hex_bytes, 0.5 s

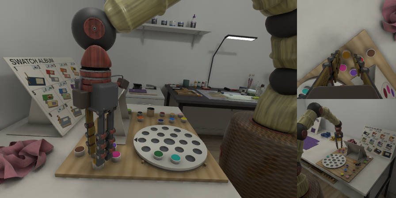R -110 236 307, 0 100 0, -83 0 56, 37. Base. Camera 299, 2 28 96, 100 -8 0

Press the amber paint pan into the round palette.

7FF80589C800800800B88800800800
